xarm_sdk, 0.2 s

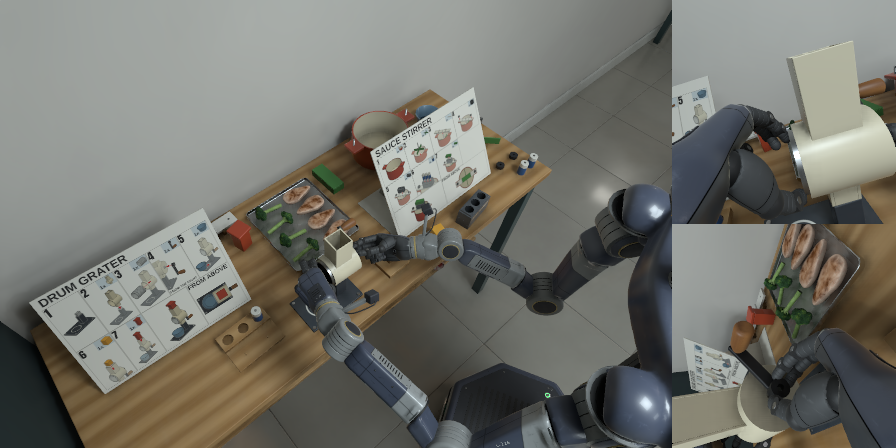R 642 -43 140, 63 76 17, 68 -44 -58, 15, tips 15 32 124, 24 62 125, 6 61 124, -10 43 56, -22 42 51. L 701 65 143, 24 -58 -78, -80 33 -50, 55, tips 15 -12 124, 24 -82 125, 6 -81 125, -10 -40 66, -21 -39 60. Base. Camera 421 579 1173, 24 -53 -81, -92 -40 -1
right.set_servo_cartesian([641.7, -43.1, 140.3, -73.8, -52.6, -52.7])
right.set_gripper_position(132)
right.move_thumb(15.1, 31.8, 124.0)
right.move_index(23.5, 62.1, 125.0)
right.move_middle(5.7, 61.5, 124.1)
right.move_ring(-10.3, 42.9, 55.6)
right.move_little(-22.0, 41.7, 50.7)
left.set_servo_cartesian([701.3, 65.5, 143.2, -147.6, -22.5, -126.3])
left.set_gripper_position(485)
left.move_thumb(14.7, -11.8, 124.3)
left.move_index(23.6, -81.8, 125.4)
left.move_middle(6.2, -81.4, 124.9)
left.move_ring(-9.8, -40.2, 66.4)
left.move_little(-20.8, -38.9, 59.7)
base.move(0.0, 0.0, 0.0)

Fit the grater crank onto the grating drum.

right.set_servo_cartesian([641.2, -41.1, 140.1, -78.3, -46.0, -48.8])
right.set_gripper_position(0)
right.move_thumb(16.1, 50.8, 118.0)
right.move_index(21.7, 51.1, 121.2)
right.move_middle(5.4, 52.8, 120.2)
right.move_ring(-10.5, 43.2, 55.4)
right.move_little(-21.5, 41.7, 50.7)
left.set_servo_cartesian([699.8, 62.3, 142.3, -147.7, -22.5, -126.6])
left.set_gripper_position(486)
left.move_thumb(16.2, -11.8, 124.6)
left.move_index(24.7, -81.5, 125.5)
left.move_middle(6.2, -81.4, 125.1)
left.move_ring(-9.9, -40.6, 66.4)
left.move_little(-20.6, -38.8, 59.7)
base.move(-0.1, 0.0, 0.0)
